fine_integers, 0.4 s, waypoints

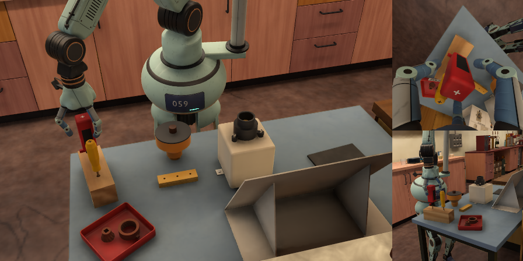R 376 -287 186, 0 0 -100, -35 94 0, 71, tips 0 -44 146, 38 22 146, -38 22 146. Base. Camera 1325 11 886, -79 2 -61, 4 100 -3
37596,-28660,18617,5586,-30868,9,7118,0,-4383,14643,3771,2163,14635,-3774,2155,14637,0,0,0

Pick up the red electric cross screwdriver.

37560,-28624,15263,5586,-30893,49,7173,0,-4405,14647,3766,2242,14639,-3808,2166,14641,-8,24,4
